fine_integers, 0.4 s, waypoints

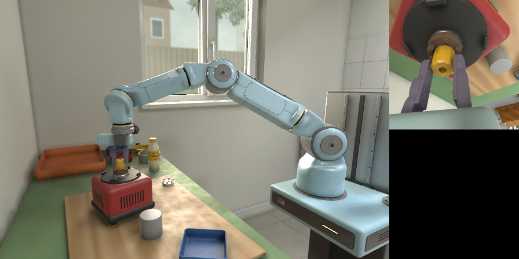R 668 -266 1039, 0 0 -100, -91 41 0, 27. Base. Camera 787 510 1277, -43 -88 -18, -90 44 -1
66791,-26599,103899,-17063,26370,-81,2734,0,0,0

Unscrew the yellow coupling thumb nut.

66663,-27491,103705,-23200,21145,-83,0,1,9,1
